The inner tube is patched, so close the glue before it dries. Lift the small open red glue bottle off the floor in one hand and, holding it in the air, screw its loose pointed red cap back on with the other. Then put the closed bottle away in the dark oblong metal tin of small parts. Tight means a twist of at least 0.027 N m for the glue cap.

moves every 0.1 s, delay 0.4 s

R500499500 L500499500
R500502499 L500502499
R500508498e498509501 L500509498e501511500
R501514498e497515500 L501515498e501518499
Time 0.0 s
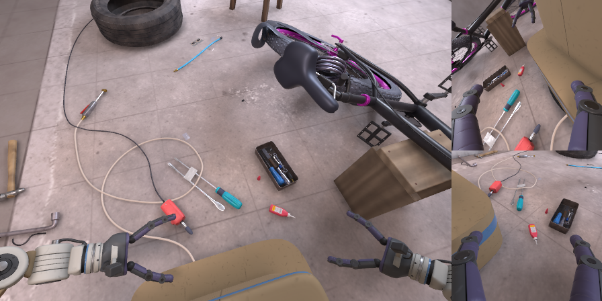C560 R583660273430552550557498582126t500426646i500574647e619575210 L465646264589542517498540409126t500575646i500426647e392591205

R500514500e497516500 L501514500e500519500
R499507502e498511501 L499506502e500512501
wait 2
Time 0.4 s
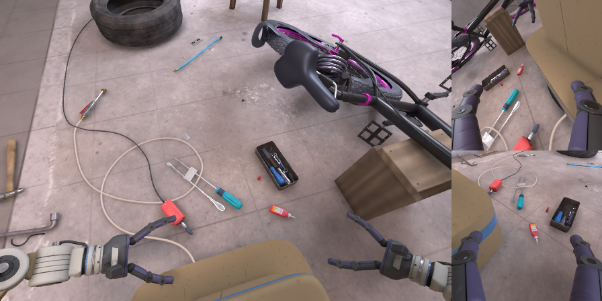C560 R588665268431552550557498582126t500426646i500574647e623579206 L469652260589542517498540408126t500575646i500426647e396596201

hold
hold
L500499500
R498500502
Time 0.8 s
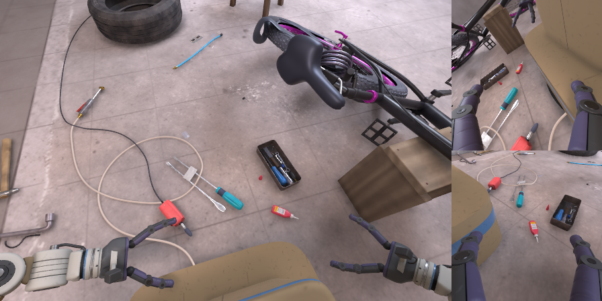C559 R586658270431552550558498582126t500426646i500574647e620573207 L467644262589542516498540409126t500575646i500426647e394590203

R495502506500501499500
R489506512499501498500t500512500i500488500
R483511518498501496500
R476515526496501495500t500511499i500489499
R471519532493501495500t500507499i500490499
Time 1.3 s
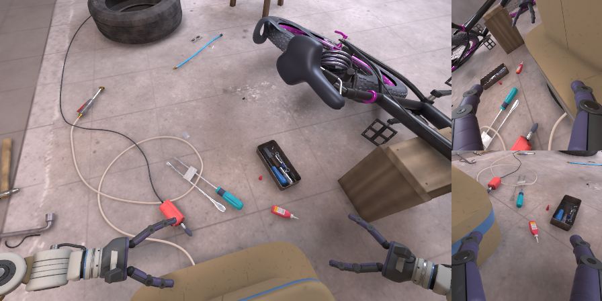C559 R584659272432552551558498581126t500426646i500573647e619574208 L467644262589542517498540409126t500575646i500426647e394590203

R470521534489500495500t500506500i500489500
R470522534486498494500t500506500i500488500
R474522530485495492500t500506500i500488500
R477523527485492489500t500507500i500488500
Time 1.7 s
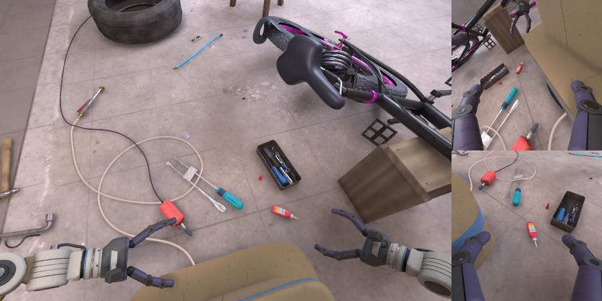C559 R575666282435559548559499581103t500440646i500559647e614582212 L467644262589542517498540409126t500575646i500426647e394590203

R480524523487491486500t500507500i500488500
R483526518490490483500t500508500i500488500
R485528515494489481500t500508500i500495500
R487531512497489480500t500508500i500495500
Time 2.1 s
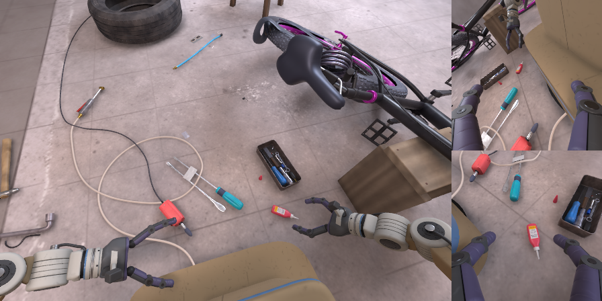C559 R562678296441576527553511584077t500449646i500543647e610592231 L467644262589542517498540408126t500575646i500426647e394590203

R489530508499490482500t500508500i500497500
R492526506500493486500t500502500i500495499
R495520504500495490500t500514498i500477495
R497512501500497494500t500505500i500499500
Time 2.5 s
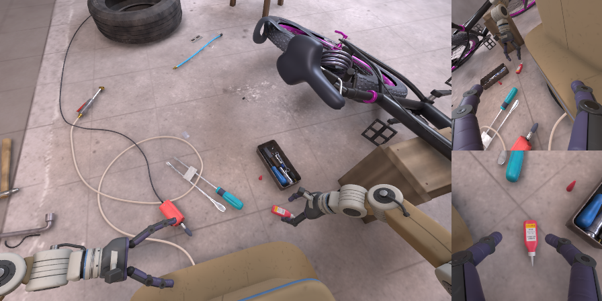C559 R556692302461591512541505591059t500459646i500534647e602598248 L467644262589542517498540409126t500575646i500426647e394590203

R498505500501499497500t500504500
R499501499
hold
R500499500
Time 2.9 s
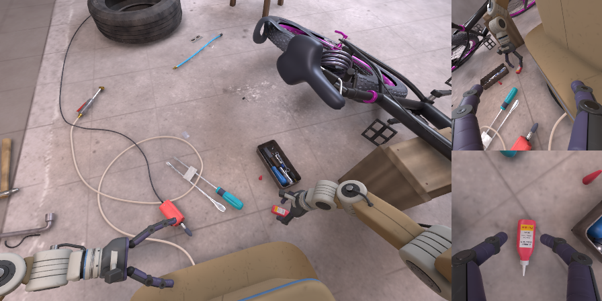C559 R555700303472595510535501594036t500469645i500521644e594600254 L467644262589542517498540409126t500575646i500426647e394590203

hold
Ri500501500
hold
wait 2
R500498500
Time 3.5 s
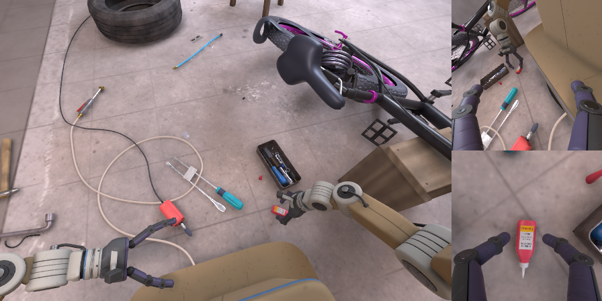C559 R555701303473596511535500594048t500468646i500532646e593600254 L467644262589542517498540409126t500575646i500426647e394590203

R500497500
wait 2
R500499499
Ri500499500
R500501499t500504499i500494499
R500504499500501500500t500500501i500499500
R500504500t500503500i500495500
R500504500500501500500t500500501i500501501
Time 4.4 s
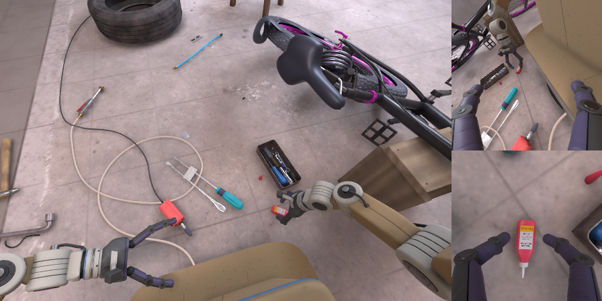C559 R555700303473596511535500594048t500468646i500532646e594600254 L467644262589542517498540409126t500575646i500426647e394590203

R499504499
R499504499500501500500
R499504500
R499504500
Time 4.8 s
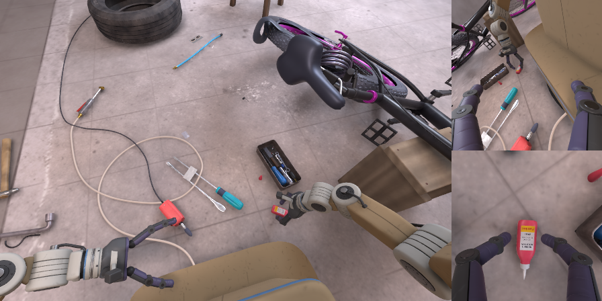C559 R555702303473596511536500593042t500470646i500528646e592600255 L467644262589542517498540409126t500575646i500426647e394590203

R499504500
R500504500
R499503501
R499503501
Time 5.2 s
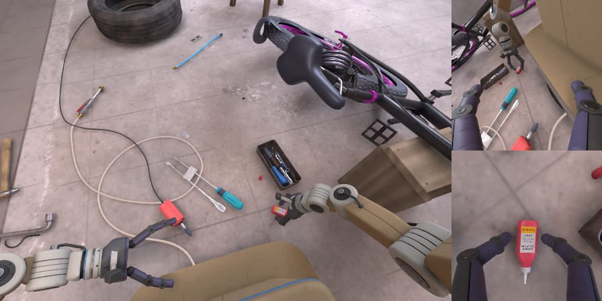C559 R554705303473596511537500593043t500469646i500529647e590601256 L467644262589542517498540409126t500575646i500426647e394590203

R500499500i500501500
R500498499
Ri500502500
Ri500501500
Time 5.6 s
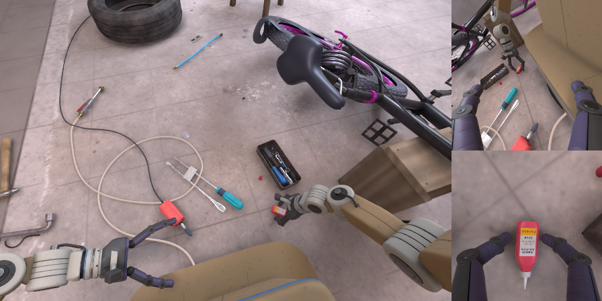C559 R554707303473596511537500593043t500469646i500529646e589601257 L467644262589542517498540409126t500575646i500426647e394590203

hold
hold
hold
R500499500
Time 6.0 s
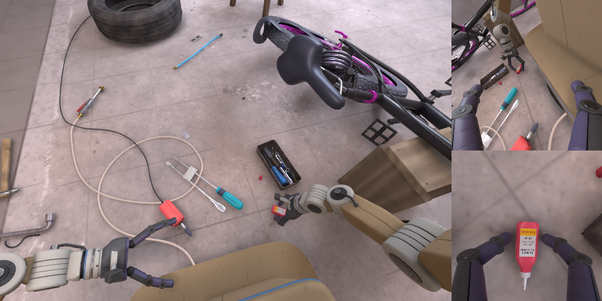C559 R554707303473596511537500593044t500469646i500530647e589601257 L467644262589542517498540409126t500575646i500426647e394590203

Rt500506500i500495500
hold
Rt500506500i500495500
R500499500t500506499i500495500
Rt500506499i500495500
Rt500506500i500495500
Rt500502499i500497499
Rt500505498i500492497
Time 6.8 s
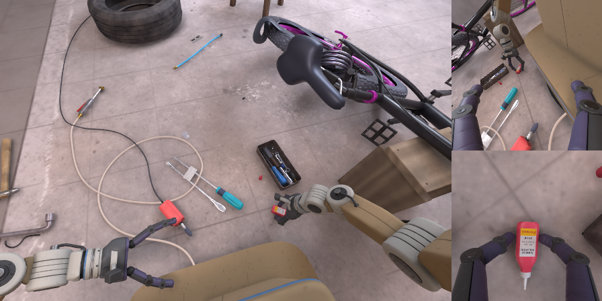C559 R554707303473596511537500593033t500475646i500525647e589601257 L467644262589542517498540409126t500575646i500426647e394590203

Rt500508497i500487496
Ri500486496
Rt500506499i500491498
Rt500503499i500495499
hold
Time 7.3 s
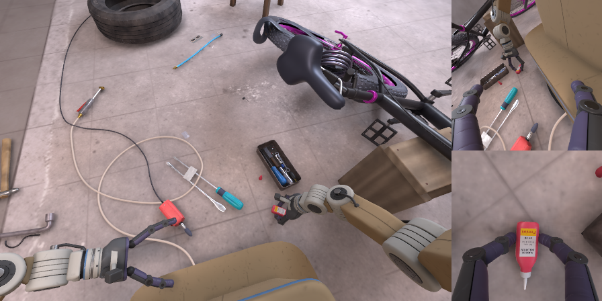C559 R554707303473596511537500593029t500478646i500523646e589601257 L467644262589542517498540409126t500575646i500426647e394590203

hold
R500496499
R500492499
R500484501500497500500
R498475503501492500500
R494465506503484499500t500504499
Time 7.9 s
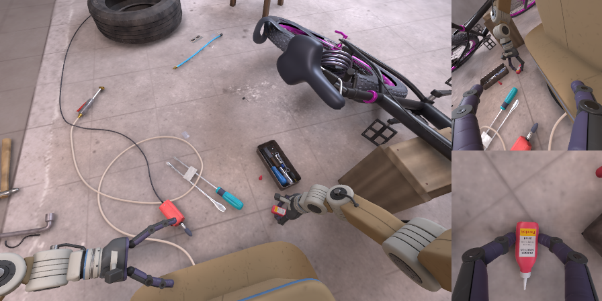C559 R554706303473596511537500593029t500477646i500523647e589601257 L467644262589542517498540409126t500575646i500426647e394590203

R489457510504477499500t500505499i500493498
R484452513507470499500t500506498i500491497
R480451515509465500500t500507498i500490497 L500498500t500495500i500506500
R478452516513463502500t500508498i500489497 L501493504504501501500t500488500i500512500
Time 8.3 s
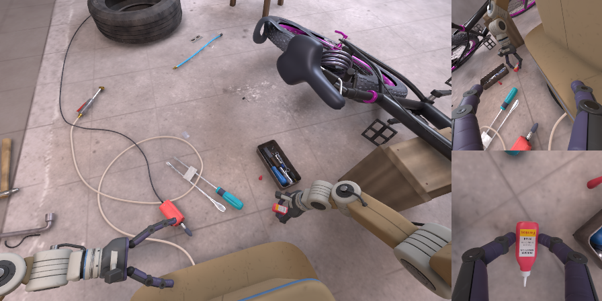C559 R553696304473596510526498597029t500477646i500523647e595599255 L467644262589542517498540409126t500575646i500426647e394590203

R477453516516463504500t500509497i500488496 L501487510508503503500t500488500i500512500
R476452516521464506500 L502477518515506506500t500490500i500511500
R475452515524466509500 L503468526522508508500t500493500i500511500
R475452514527469510500 L504461531528509509500t500495500i500511500
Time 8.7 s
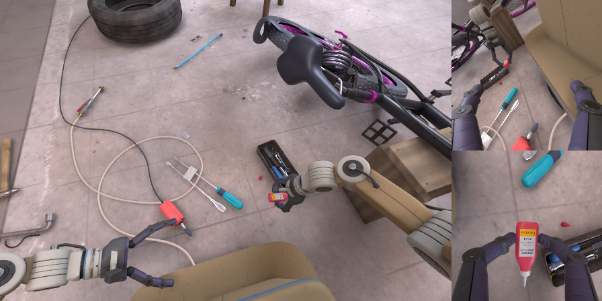C559 R543674311467594510471480593028t500478646i500523646e600596261 L467643263589542517496544410114t500566646i500435647e394590203

R474452514528472511500 L505458533530509511500t500495500i500511500
R474452514529475510500 L505459533531507512500t500494500i500511500
R473451514529478509500 L505459533531506514500t500493500i500511500
R472450514529480507500 L505458534530505516500t500492500i500511500
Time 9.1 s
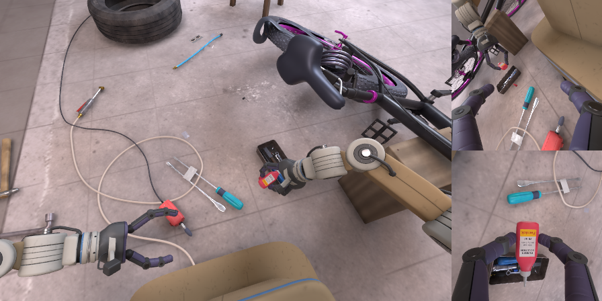C559 R533655317452585522439450561028t500478646i500523646e607592263 L468631273586546521482567428094t500557646i500446647e391588208

R472451515528482505500 L506458535527505517500t500492500i500512500
R472450516527483503500 L507456537526506519500t500492500i500512500
R471449516527483501500 L507455539526507521500t500492500i500511500
R471452515525484499500 L507456538525509522500t500492500i500506500
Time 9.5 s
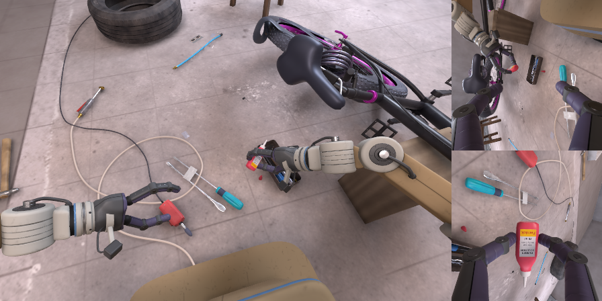C559 R521634324433566534433426512028t500478646i500523646e610589263 L470614288578551535460585466073t500549646i500459647e390586217

R470452514525485498500t500507498i500489497 L508455541526510523500t500489500i500504500e508466556
R469452514525486496500t500506498i500490497 L509456542526510524500t500488500e509460552
R468454513524487494500t500503499i500494498 L510459542526511524500t500496499i500508498e514462545
R470459511521489494500i500495499 L511465540524510522500t500487496i500523492
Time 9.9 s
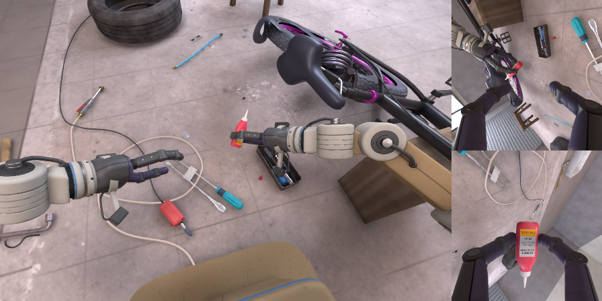C559 R508613331423551539437430465028t500478646i500523646e607588271 L473595305567557548433574505051t500539646i500472647e392578238

R473467508518491495500 L510473534520508518500t500494498i500507498
R479476505514493496500 L509481525515506514500t500498501i500493502
R487486502508495497500 L506490515509504509500
R494492501504498499500 L503495507505502504500
